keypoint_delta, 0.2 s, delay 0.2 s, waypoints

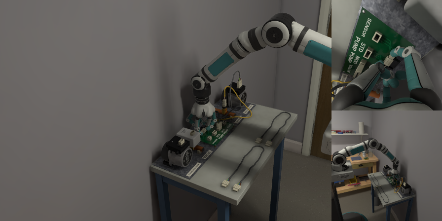R 92 980 1415, 2 100 -1, -56 2 83, 39, tips 0 28 100, 26 -8 146, 16 22 108, -16 22 108, -15 -3 143. Base. Camera 1010, -5 52 85, 100 9 0

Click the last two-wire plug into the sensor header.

R502500499497500504502500496t500500500i489503494m500500501r500500501l513502492 B501500500
